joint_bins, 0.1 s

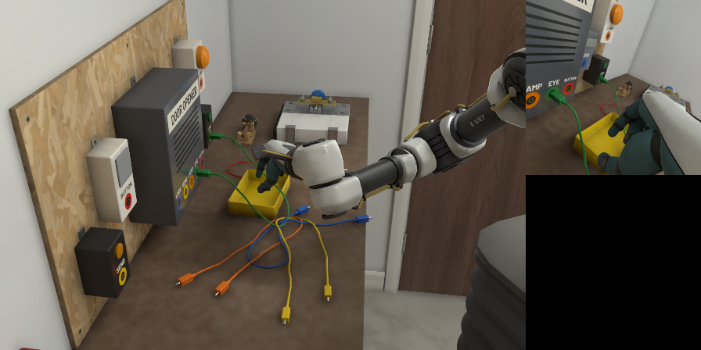R joints -15 47 117 -19 -104 117, 324 -552 130, 28 -43 -86, -23 -90 38, 12, tips 15 28 124, 16 66 126, 7 43 74, -10 40 66, -22 39 59. Torso joints 388. Base. Camera 657 391 700, -29 -82 -49, -94 35 -2

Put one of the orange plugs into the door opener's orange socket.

137 119 126 131 138 117 33 128 128 128 128 128 128 128 128 128 128 128 128 128 128 128 128 128 128 128
